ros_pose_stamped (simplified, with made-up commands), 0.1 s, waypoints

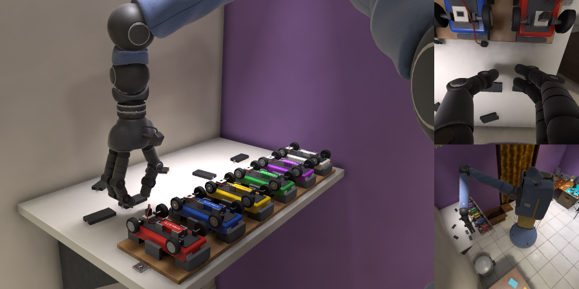R 508 -659 865, -1 0 -100, 66 75 0, 30, tips 0 -28 177, 15 25 178, -15 25 178. Base. Camera 356 109 1231, -3 -95 -31, -100 3 3
pose: {position: {x: 0.5083, y: -0.6594, z: 0.8645}, orientation: {x: -0.351, y: -0.936, z: -0.001, w: 0.004}}
gripper: {position: 0.0302}
thumb: {thumb_x: 0.0000, thumb_y: -0.0275, thumb_z: 0.1769}
index: {index_x: 0.0152, index_y: 0.0250, index_z: 0.1782}
middle: {middle_x: -0.0152, middle_y: 0.0253, middle_z: 0.1782}
base: {forward: 0.0000, left: 0.0000, turn_left: 0.000}

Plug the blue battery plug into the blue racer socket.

pose: {position: {x: 0.4982, y: -0.6642, z: 0.8595}, orientation: {x: -0.347, y: -0.938, z: -0.004, w: 0.007}}
gripper: {position: 0.0353}
thumb: {thumb_x: 0.0000, thumb_y: -0.0305, thumb_z: 0.1769}
index: {index_x: 0.0152, index_y: 0.0290, index_z: 0.1782}
middle: {middle_x: -0.0152, middle_y: 0.0293, middle_z: 0.1782}
